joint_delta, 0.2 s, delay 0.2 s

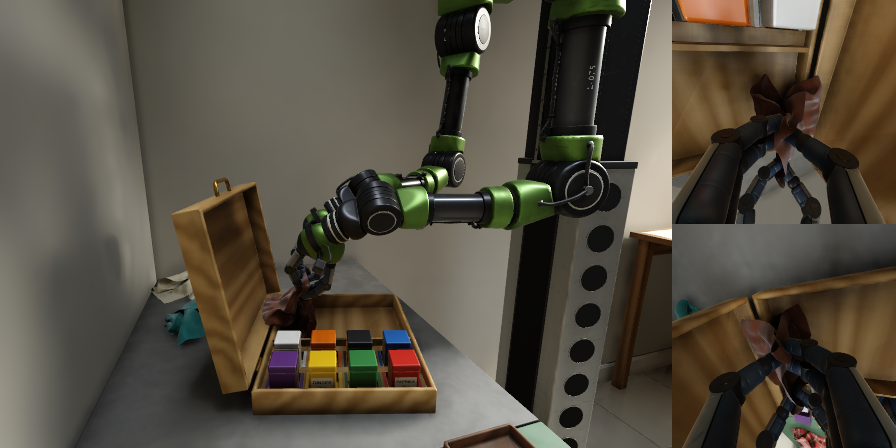R joints -41 4 87 -47 -50 -107, 531 70 112, 34 16 -93, -93 18 -32, 0, tips 0 -7 144, 12 8 146, -12 6 146. L joints 0 -9 100 -149 34 -20, 538 150 113, 31 -29 -91, 93 -10 35, 0, tips 0 6 144, 12 -7 146, -12 -8 146. Torso joints 757. Base. Camera 530 827 399, -8 -97 -22, -100 9 0

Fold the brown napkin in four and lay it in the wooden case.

R469471496437506583500t500505498i500497498m500495498 L495458501527441460500t500496499i500504499m500505498 B500500500
